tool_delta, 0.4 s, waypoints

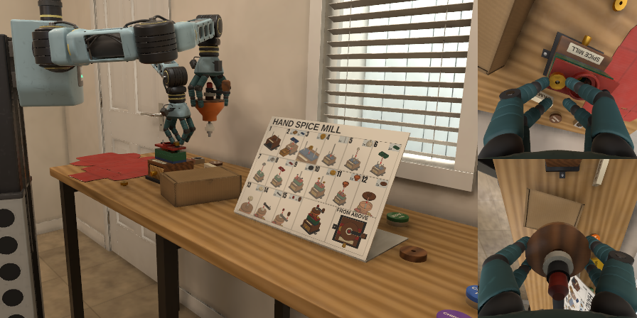R -89 104 1295, 0 100 0, 75 0 67, 76, tips 18 -45 131, 19 47 131, -19 47 131, -19 -45 131. L -208 252 1485, 4 100 7, -89 0 46, 21, tips 18 19 131, 19 -19 131, -19 -16 130, -19 17 130. Base. Camera 406, 0 21 98, 100 -1 0

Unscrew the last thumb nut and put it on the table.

R500500499500500500485t499529497i504456491m504457491r504540491 L511517499489500370483t500490496i500519492m500515493r500484493 B500500500
